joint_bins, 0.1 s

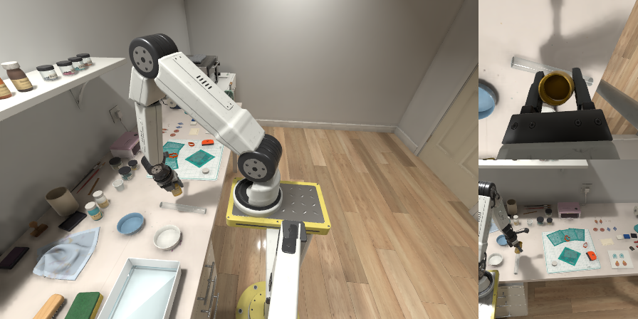R joints 15 45 121 -62 26 -70, 436 -163 863, -8 -38 -92, -90 -36 23, 38. Camera 119 394 1459, 8 -78 -61, -99 -11 0

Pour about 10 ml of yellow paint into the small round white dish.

115 128 133 130 129 135 128
